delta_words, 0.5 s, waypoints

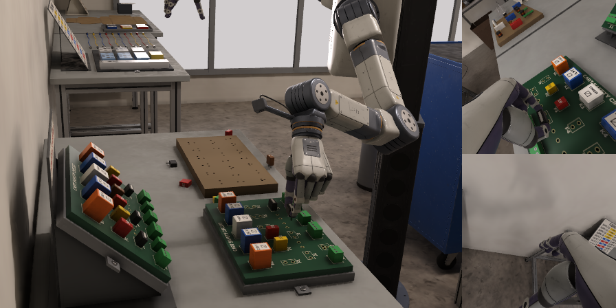R -144 227 1930, 0 100 0, -99 0 17, 96, tips 15 -12 123, 21 106 124, 4 106 125, -13 107 122, -28 104 102. L 135 476 1009, -17 98 -2, -18 -1 98, 11, tips 15 -30 124, 15 -66 125, 6 -45 62, -10 -42 56, -22 -42 51. Base. Camera 554, 1 35 94, 100 -4 0

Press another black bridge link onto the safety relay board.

R right 0 L right 7 down 20 near 15 ccw 5 close 11t501487496i502513496m500501501r500500500l501500501 B500500500
